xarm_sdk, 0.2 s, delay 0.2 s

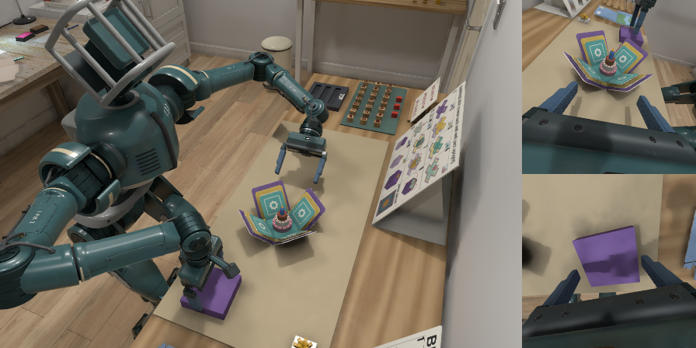R 389 -245 61, -2 12 -99, 6 -99 -12, 110. L 463 156 86, 0 -86 -50, -100 -1 0, 106. Base. Camera 724 -663 837, -31 69 -66, 92 39 -3
right.set_servo_cartesian([388.8, -244.8, 61.1, -173.0, 0.8, 3.3])
right.set_gripper_position(850)
left.set_servo_cartesian([462.8, 156.2, 85.8, 179.5, -59.7, -89.1])
left.set_gripper_position(821)
base.move(0.0, 0.0, 0.0)

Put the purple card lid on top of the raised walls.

right.set_servo_cartesian([389.6, -242.0, 43.3, -173.3, 0.8, 3.3])
left.set_servo_cartesian([462.9, 156.2, 85.7, 179.4, -59.7, -89.1])
